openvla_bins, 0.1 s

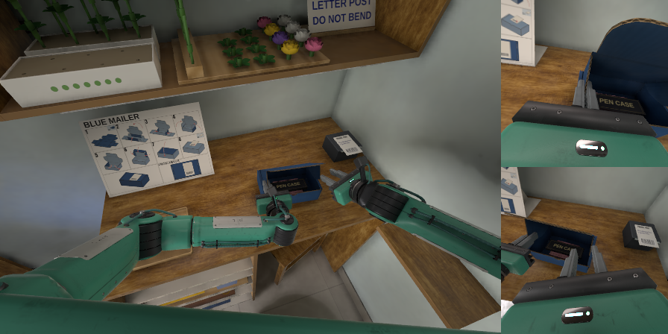R 252 27 711, -33 -28 90, 84 -52 15, 28. L 58 62 794, -18 -55 82, 98 -15 11, 2. Base. Camera 744, 0 -65 -76

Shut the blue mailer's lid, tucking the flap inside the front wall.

127 125 121 123 129 115 72 128 128 128 128 128 128 0 128 128 128
